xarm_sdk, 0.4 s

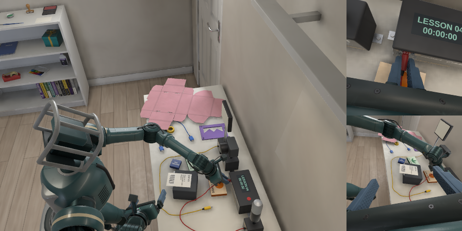R 314 -138 301, 31 87 -39, 91 -14 40, 110. L 670 60 45, 59 2 -81, -1 -100 -2, 13. Base. Camera 377 -829 1342, 6 73 -68, 99 -14 -7
right.set_servo_cartesian([313.7, -137.6, 301.1, 134.7, -56.0, 121.1])
right.set_gripper_position(850)
left.set_servo_cartesian([670.5, 60.1, 44.7, -178.3, -36.2, -1.3])
left.set_gripper_position(97)
base.move(0.0, 0.0, 0.0)

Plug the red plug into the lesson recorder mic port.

right.set_servo_cartesian([313.5, -137.5, 301.1, 134.6, -56.0, 121.1])
left.set_servo_cartesian([670.6, 60.0, 44.7, -178.3, -36.2, -1.3])
left.set_gripper_position(205)
base.move(-0.3, 0.1, 0.0)
